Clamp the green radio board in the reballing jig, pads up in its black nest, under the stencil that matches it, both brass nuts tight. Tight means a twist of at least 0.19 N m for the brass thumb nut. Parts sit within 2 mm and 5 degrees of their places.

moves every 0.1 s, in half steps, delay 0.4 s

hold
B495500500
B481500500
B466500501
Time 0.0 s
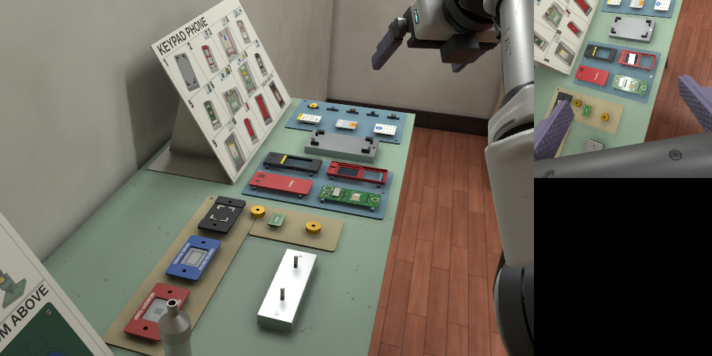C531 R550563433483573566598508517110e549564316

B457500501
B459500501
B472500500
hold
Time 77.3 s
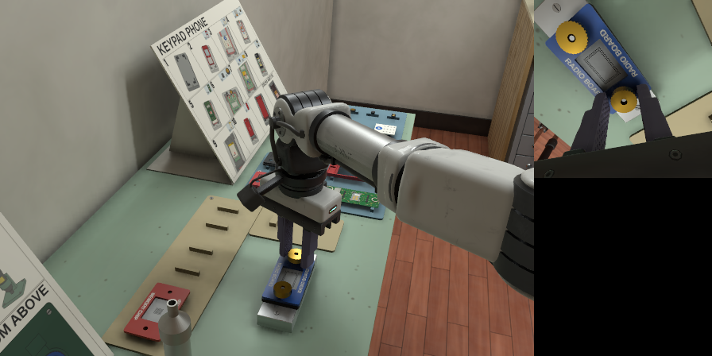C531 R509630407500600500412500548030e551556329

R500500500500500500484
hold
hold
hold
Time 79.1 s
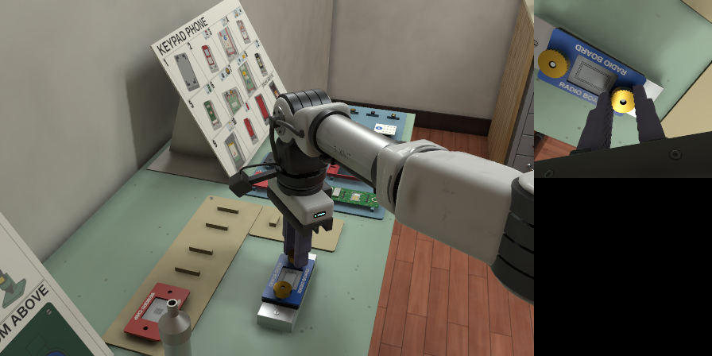C531 R508630407500600500486500599022e551558328

R503500497498616499500
R501502496498618499500
R501502496498618499500
R501502496498616499500
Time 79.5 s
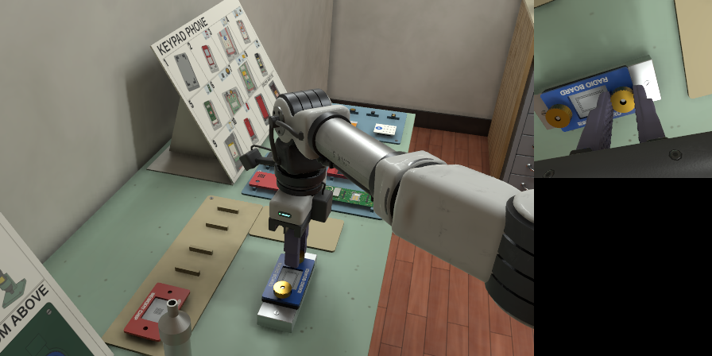C531 R509630407500600501564500577022e551562327

R501502496498616499500
R501502496498618499500
R501502496497618501500e497518501
R499502496497616501500
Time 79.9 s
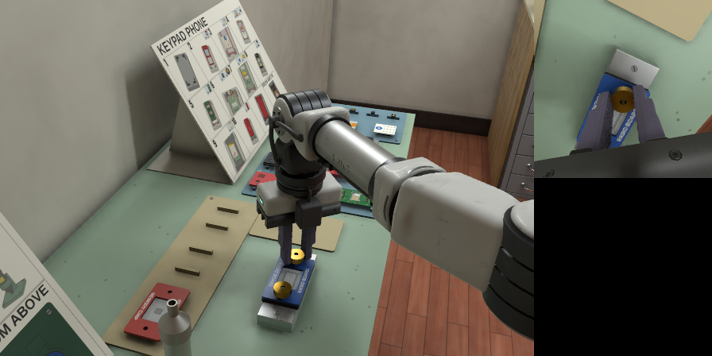C531 R509630407500600501599500514022e551565327

R499502496498616499500
R499502496498616499500
R499502497498618499500
R499502497498618499500
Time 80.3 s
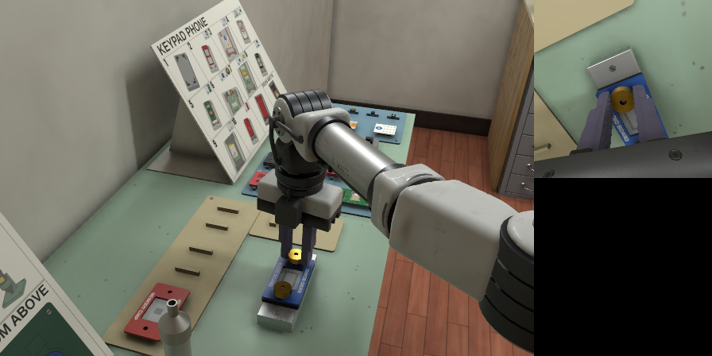C531 R509630407500600501570500428022e550568327

R499502497497616501500
R499502497497616501500
R499502497498616499500
R499502497498610499510
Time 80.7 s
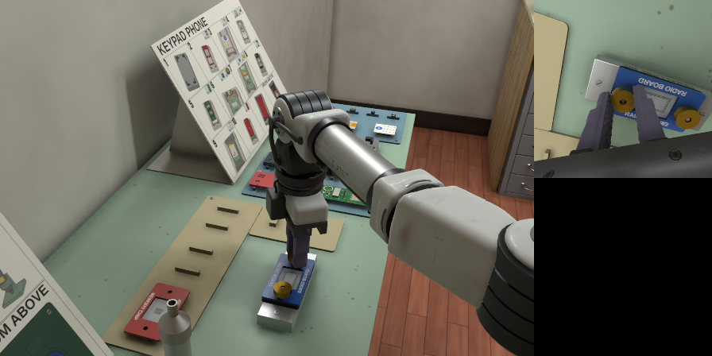C531 R509630407501600501504501400022e550569327

R499502497499572502508
hold
hold
R501500503498492499500
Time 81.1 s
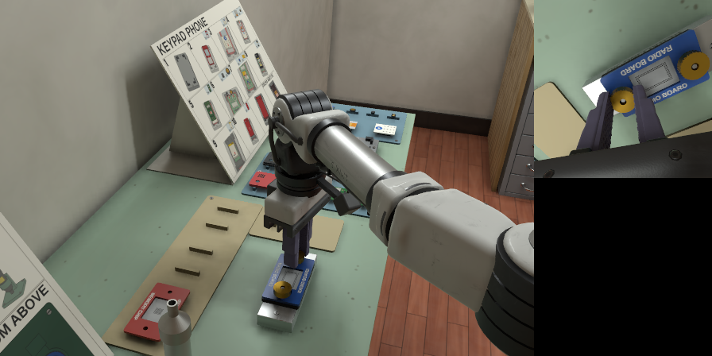C531 R509630407501600500425501434022e550570327

R501498503500454500500
R500498500500412500500e501504498
R500500500500388500500
R500500500500382500500
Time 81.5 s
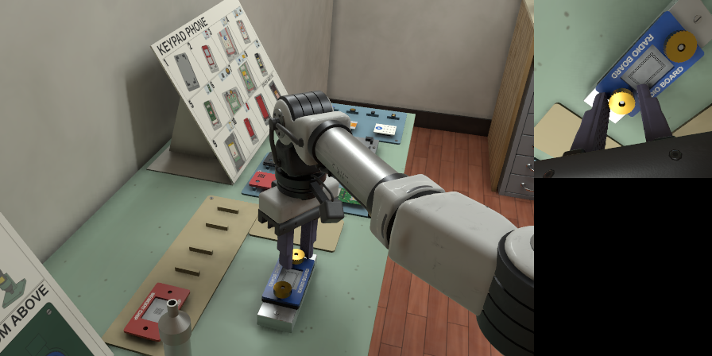C531 R509630407500600500423500437030e550570326

R500500500500382500500
R500500500502382501500
R500500500502384501500
R500500500500384500500
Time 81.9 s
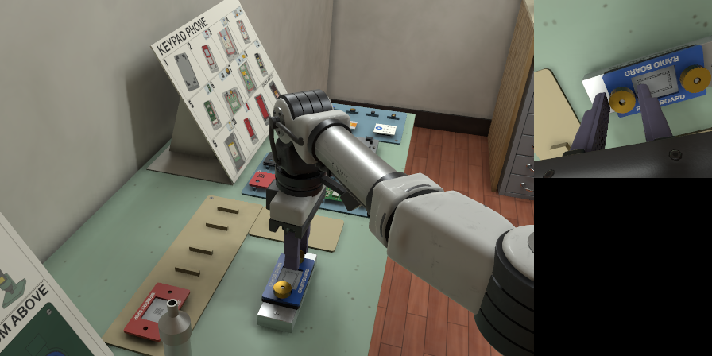C531 R509630407500600500483500402030e550570327

R500500500500384500500
R500500500500382500500
R500500500500382500500
R500500500502382501500
